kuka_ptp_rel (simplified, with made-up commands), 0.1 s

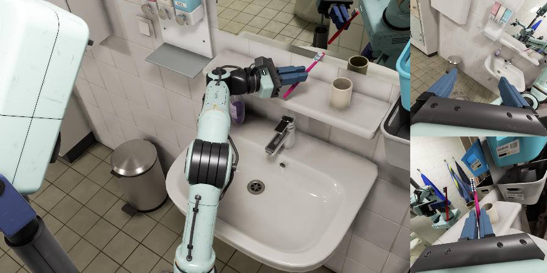R joints 6 12 -21 82 -99 73 -63, 328 -649 1259, -15 -98 -14, -96 18 -23, 11. L joints 26 -51 -19 124 41 85 105, 143 248 1261, 70 -61 -38, -57 -79 23, 94. Torso joints 340. Camera -423 -175 1991, 66 -16 -73, -36 -92 -12

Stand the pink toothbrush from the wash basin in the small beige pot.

R: PTP_REL {A1 0.84, A2 0.75, A3 -0.37, A4 -2.88, A5 0.09, A6 -1.76, A7 -1.81}
R: GRIP(8.0)
